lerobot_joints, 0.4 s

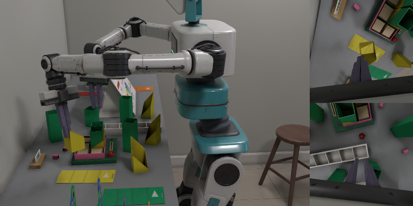R joints 96 43 -106 97 -87 78 -17, 481 -211 128, 0 1 -100, 94 -34 0, 20. L joints 95 17 -102 60 -84 98 -12, 548 182 166, -15 21 -97, -81 -58 0, 0. Torso joints 383. Base. Camera 294 1431 719, -5 -94 -34, -100 6 -2
{"right_j1.pos": 96.1, "right_j2.pos": 42.5, "right_j3.pos": -105.7, "right_j4.pos": 96.9, "right_j5.pos": -86.6, "right_j6.pos": 77.8, "right_j7.pos": -16.7, "right_grip.pos": 16, "left_j1.pos": 94.8, "left_j2.pos": 17.2, "left_j3.pos": -102.0, "left_j4.pos": 60.4, "left_j5.pos": -84.0, "left_j6.pos": 97.5, "left_j7.pos": -12.1, "left_grip.pos": 0, "t1.pos": 383.5, "forward.pos": 0.0, "left.pos": 0.0, "turn_left.pos": 0.0}

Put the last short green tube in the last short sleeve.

{"right_j1.pos": 96.3, "right_j2.pos": 48.8, "right_j3.pos": -106.5, "right_j4.pos": 93.1, "right_j5.pos": -86.2, "right_j6.pos": 78.4, "right_j7.pos": -21.1, "right_grip.pos": 16, "left_j1.pos": 96.2, "left_j2.pos": 21.3, "left_j3.pos": -98.2, "left_j4.pos": 73.3, "left_j5.pos": -74.1, "left_j6.pos": 98.1, "left_j7.pos": 35.9, "left_grip.pos": 0, "t1.pos": 384.1, "forward.pos": -0.1, "left.pos": 0.0, "turn_left.pos": 0.0}
